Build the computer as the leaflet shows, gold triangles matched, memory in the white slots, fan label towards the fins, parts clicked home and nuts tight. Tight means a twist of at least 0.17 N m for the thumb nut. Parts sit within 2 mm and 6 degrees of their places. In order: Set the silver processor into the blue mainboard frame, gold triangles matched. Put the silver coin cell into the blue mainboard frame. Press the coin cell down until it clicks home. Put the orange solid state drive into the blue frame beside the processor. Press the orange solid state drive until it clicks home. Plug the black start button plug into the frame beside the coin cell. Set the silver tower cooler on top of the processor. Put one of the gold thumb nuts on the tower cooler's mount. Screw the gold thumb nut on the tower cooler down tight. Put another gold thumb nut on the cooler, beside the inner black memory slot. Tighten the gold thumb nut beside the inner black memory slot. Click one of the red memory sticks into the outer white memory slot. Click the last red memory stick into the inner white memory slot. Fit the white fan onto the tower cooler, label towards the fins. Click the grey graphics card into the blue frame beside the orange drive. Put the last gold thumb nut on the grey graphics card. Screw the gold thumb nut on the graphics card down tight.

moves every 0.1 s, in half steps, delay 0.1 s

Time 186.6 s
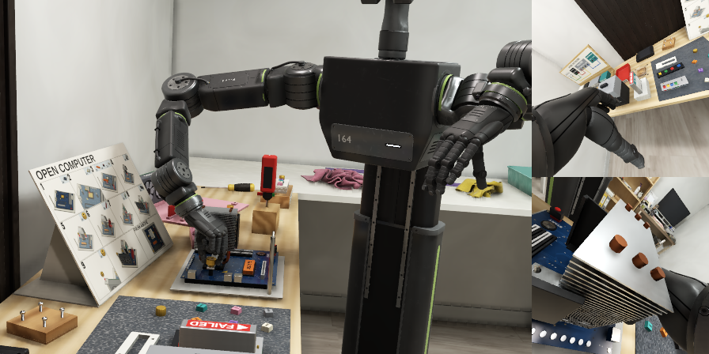C512 R473615566500600500595499470011t512523605i512556605m505537562r492534555l482534550e446531632 L567543459500600500590500545081t513510603i518411604m503410605r489410602l476412586e656504501

Rt494499500i507502500
Rt488503500i512497500
Rt486507500i513494500
Rt491508500i509492500
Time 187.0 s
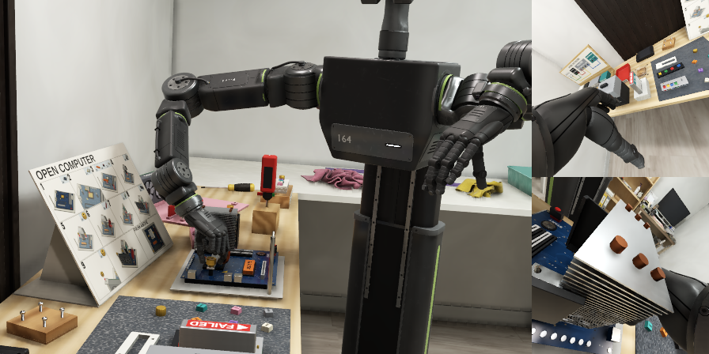C512 R473615566500600500595499470013t504522605i521557606m505537562r492534555l482534550e446531632 L567543459500600500590500545081t513510603i518411604m503410605r489410602l476412586e656504501

Rt500511500i500490499
Rt510514499i494486497
Rt513515498i491485495
Rt514509499i494490496
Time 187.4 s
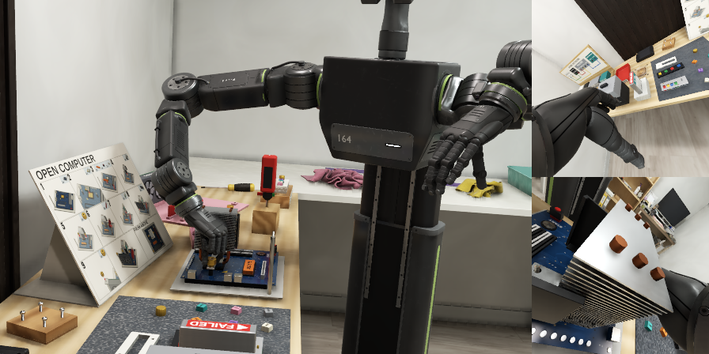C512 R473615566500600500595499470000t501530605i525548605m505537561r492534555l482534550e446531632 L567543459500600500590500545081t513510603i518411604m503410605r489410602l476412586e656504501

hold
Rt513510498i495490495
Rt512511497i494489495
Rt512513495
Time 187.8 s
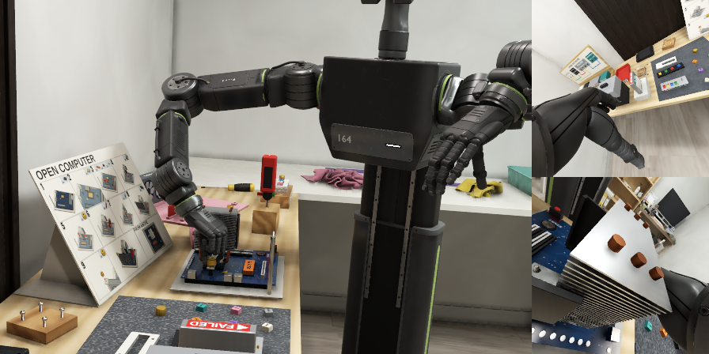C512 R473615566500600500595499470003t504528606i523550605m505537562r492534555l482534550e445531632 L567543459500600500590500545081t513510603i518411604m503410605r489410602l476412586e656504501

Rt512514494i494488494
hold
Ri496486494
Rt509517494
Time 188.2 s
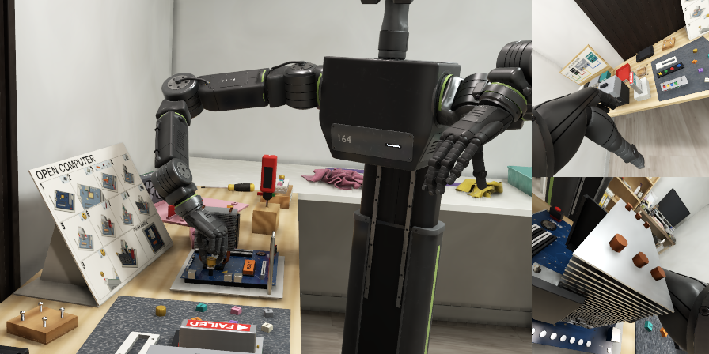C512 R473615566500600500595499470007t510525605i516553605m505537562r492534555l482534550e445531632 L567543459500600500590500545081t513510603i518411604m503410605r489410602l476412586e656504501

Rt503498500i498503500
Rt500496500i499506501
Rt499495500i500506500
Rt495497500i504504500
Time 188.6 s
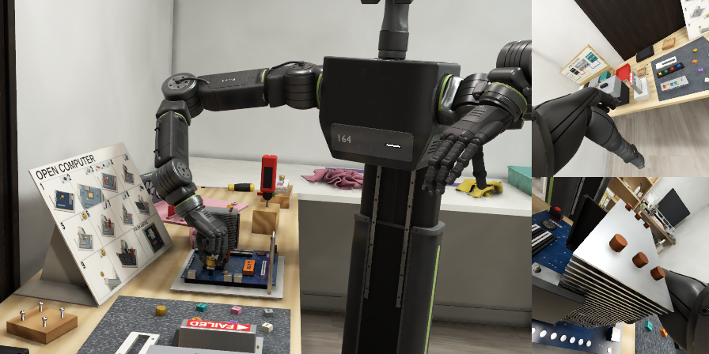C512 R473615566500600500595499470012t513522605i512557606m505537562r492534555l482534550e446531632 L567543459500600500590500545081t513510603i518411604m503410605r489410602l476412586e656504501

Rt489501500i510499500
Rt486506500i513495500
Rt488508499i512493500
Rt497509499i504491499
